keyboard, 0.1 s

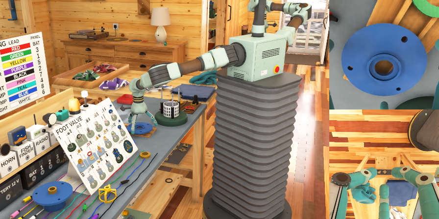R 659 431 2402, 0 100 0, -78 0 -62, 30, tips 0 -23 146, 20 12 147, -20 12 147. L -151 789 1768, 0 100 0, -65 1 76, 142, tips 0 94 139, 80 -47 140, -81 -47 140. Base. Camera 1601, 0 36 93, 100 1 0

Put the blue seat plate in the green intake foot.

L> d1 f1 thumb 0 -3 1 index -7 5 3 middle 8 4 3
